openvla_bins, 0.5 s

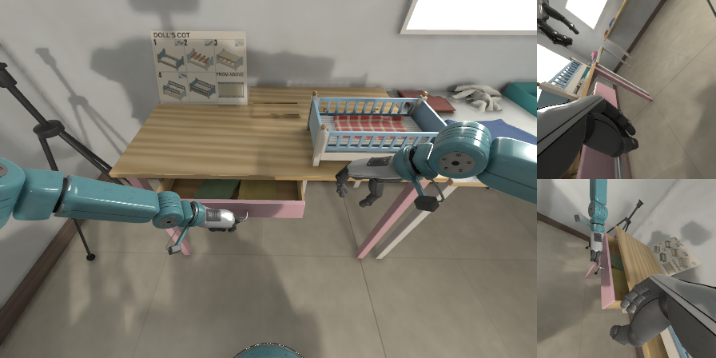R 204 43 509, 0 66 75, -76 -48 43, 34, tips 15 22 124, 21 71 125, 4 72 125. L -133 157 676, 1 45 89, -98 16 -7, 4, tips 15 -37 125, 21 -56 125, 4 -55 125. Base. Head 0 49. Camera 1312, 0 -66 -75

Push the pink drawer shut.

128 128 128 128 128 128 93 128 128 128 128 128 128 128 128 128 128 98 153 128 128 128 14 128 128 128 128 128 128 128 128 128 128 128 128 128 128
